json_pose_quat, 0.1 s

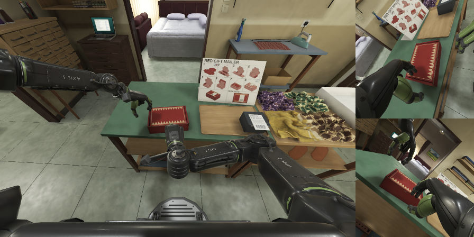R 403 32 928, 45 5 -89, 88 11 46, 28, tips 15 25 125, 24 68 125, 6 69 126, -9 40 66, -21 39 60. L 525 178 968, -7 1 -100, -71 70 6, 60, tips 15 -9 124, 24 -84 125, 6 -84 126, -10 -40 66, -21 -39 60. Base. Head 0 49. Camera 90 -4 1405, 66 0 -75, 0 -100 0
{"right": {"position": [0.403, 0.032, 0.928], "rotation": [0.159, 0.642, 0.729, 0.174], "gripper": 0.028, "thumb": [0.015, 0.025, 0.125], "index": [0.024, 0.068, 0.125], "middle": [0.006, 0.069, 0.126], "ring": [-0.009, 0.040, 0.066], "little": [-0.021, 0.039, 0.060]}, "left": {"position": [0.525, 0.178, 0.968], "rotation": [0.031, 0.387, -0.921, -0.019], "gripper": 0.060, "thumb": [0.015, -0.009, 0.124], "index": [0.024, -0.084, 0.125], "middle": [0.006, -0.084, 0.126], "ring": [-0.010, -0.040, 0.066], "little": [-0.021, -0.039, 0.060]}, "base": [0.000, 0.000, 0.000], "head": [0.000, 0.852]}

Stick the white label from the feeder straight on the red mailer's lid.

{"right": {"position": [0.408, 0.033, 0.926], "rotation": [0.158, 0.643, 0.730, 0.172], "thumb": [0.015, 0.026, 0.125], "ring": [-0.010, 0.040, 0.066]}, "left": {"position": [0.530, 0.179, 0.964], "rotation": [0.035, 0.387, -0.921, -0.019], "index": [0.024, -0.085, 0.125], "ring": [-0.010, -0.041, 0.066]}, "base": [-0.006, -0.004, 0.004]}
